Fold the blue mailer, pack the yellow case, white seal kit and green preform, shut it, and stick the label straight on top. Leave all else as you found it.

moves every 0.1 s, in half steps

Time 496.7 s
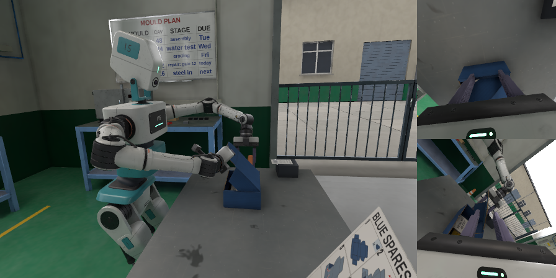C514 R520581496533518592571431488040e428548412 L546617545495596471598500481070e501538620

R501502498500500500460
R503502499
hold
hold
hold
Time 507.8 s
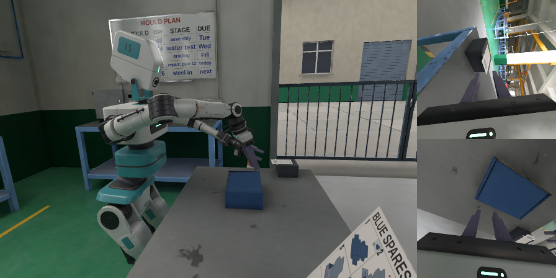C514 R548593492537593507482500598036e463522443 L577613591575523438520403488037e465570666

L513502521495502482500e496528492
Le499506497
L501498498498498499500
hold
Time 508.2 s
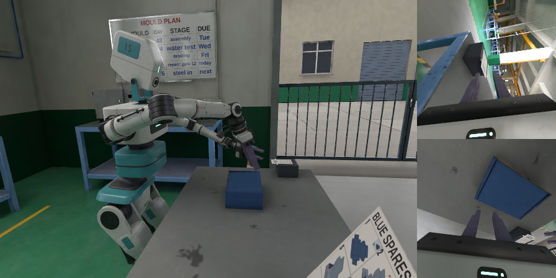C514 R548593493537593507482500598036e463522443 L579613593576516437512401490037e464574665

hold
L500500500
hold
R498498499
R497498501
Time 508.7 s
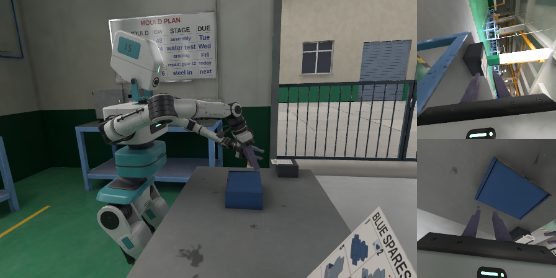C514 R548593492537593507481500598036e463522443 L579613593576515437512401490037e464574665

hold
hold
L503502499500500500496
L516512487e522500486
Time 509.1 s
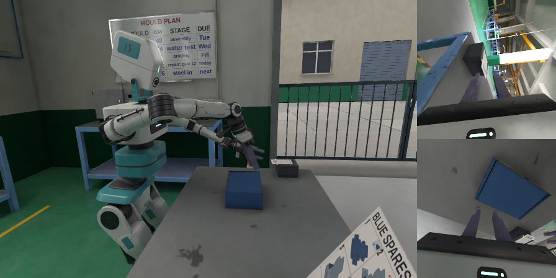C514 R547593493537593507481500598036e463522443 L580613593577516438512401490037e464574665

L531520472e538504472
L538518468e541504467
L533514472
L527508477
